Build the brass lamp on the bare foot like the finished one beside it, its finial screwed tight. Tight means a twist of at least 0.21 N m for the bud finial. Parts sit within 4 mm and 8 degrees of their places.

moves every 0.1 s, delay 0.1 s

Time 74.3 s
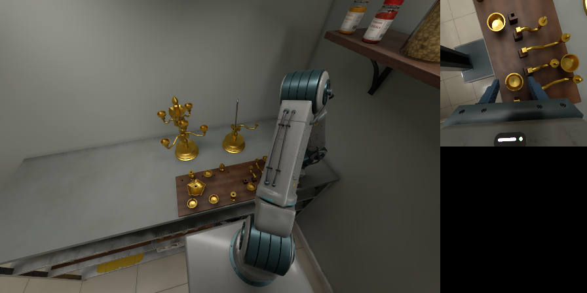C548 R577681356465594499495500600062e552552341

R500503501
hold
hold
hold
R499506501
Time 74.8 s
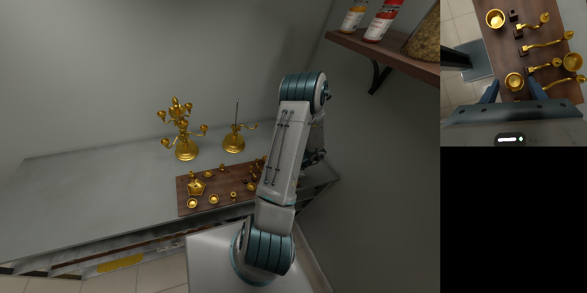C548 R577682356465594498495500600062e552553341

R499513501
R500516501
R500513501
hold
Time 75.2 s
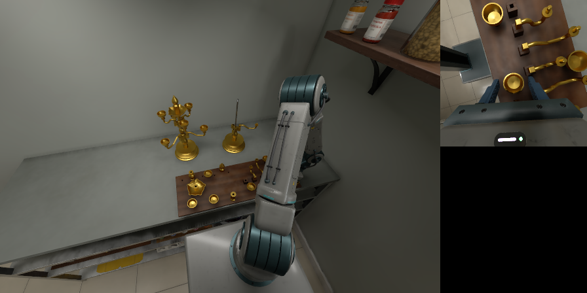C548 R577687357465594498495500600062e554557344

hold
R500500499
R500500499500501499460
R500500500500501500460
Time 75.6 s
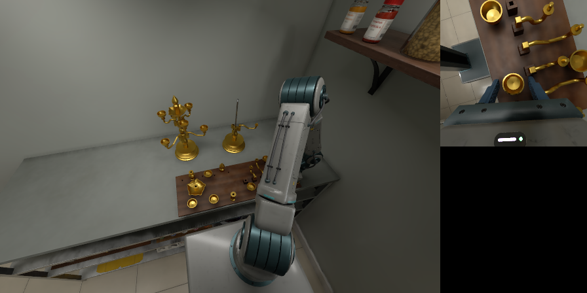C548 R577688357466594499496500600050e554557344

R500500500500500500460
R500500500500500500490
R500500500500500500490
R500500500500500500490
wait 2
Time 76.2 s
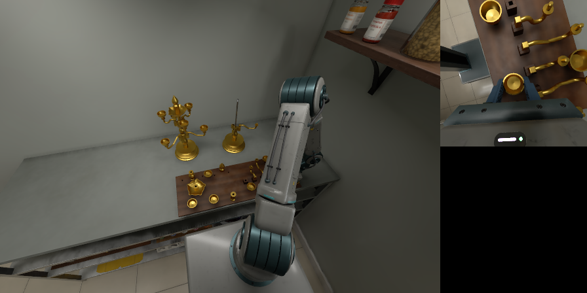C548 R577688357466594499496500600042e554557344

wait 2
R500491500
R500481501
R498468508500499500500
R496461518
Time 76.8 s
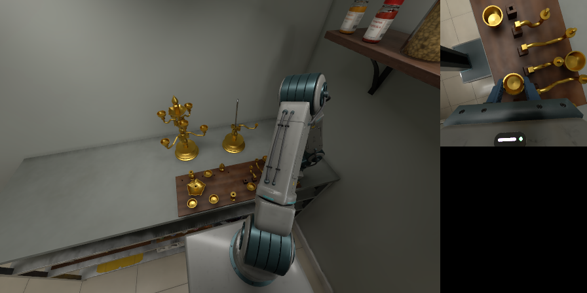C548 R577681358466594499495500600042e551552341

R494460530500498500500
R491464537500497500500
R490468543500497500500
R490471546500497500500
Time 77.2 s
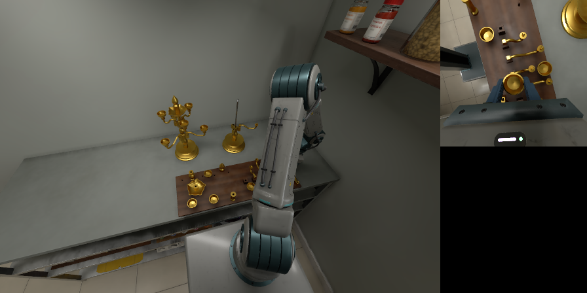C548 R574665372466594497492500600042e543547338

R490475547500497501500
R490477548500496501500
R489478549500496500500
R489478549500497500500e492514514
